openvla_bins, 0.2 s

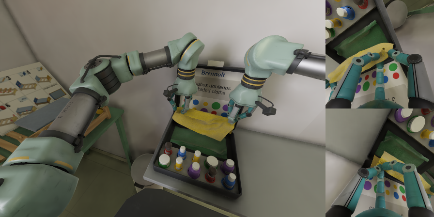R 276 43 479, 2 78 63, -94 -19 27, 6, tips 0 3 145, 12 8 140, -12 10 149. L 84 3 535, 2 78 63, -94 -20 27, 16, tips 0 30 147, 9 -4 147, -8 -4 146. Base. Head 20 36. Camera 477, 0 -81 -59

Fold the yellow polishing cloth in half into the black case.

128 128 128 128 128 128 29 128 128 128 128 128 128 128 128 128 128 127 128 128 128 128 22 128 128 128 128 128 128 128 128 128 128 128 128 128 128
